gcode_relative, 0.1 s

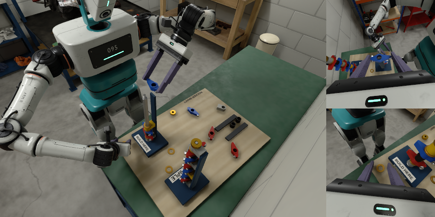R 356 -145 40, -47 47 -75, 71 71 0, 51. L 414 7 363, -2 -67 -75, -100 3 0, 78. Base. Camera 832 -311 835, -49 43 -76, 66 76 1

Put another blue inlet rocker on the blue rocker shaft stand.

T1 G91 G1 X0.0 Y0.0 Z0.0 A0.0 B0.0 C0.0 S51.5
T2 G91 G1 X0.8 Y-1.1 Z0.3 A0.0 B0.0 C0.0 S68.3
